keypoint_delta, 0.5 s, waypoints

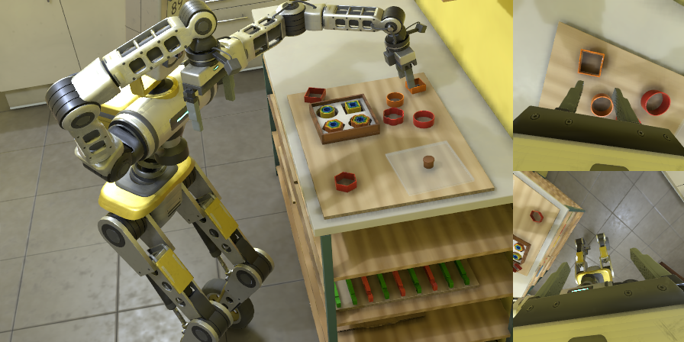R -182 831 1257, 0 100 0, -53 0 -85, 110. L 318 1175 1846, 21 98 6, 27 0 -96, 53. Base. Camera 1247, -7 62 78, 99 11 0

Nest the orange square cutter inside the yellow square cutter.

R500500500 L533516532509498504505498503
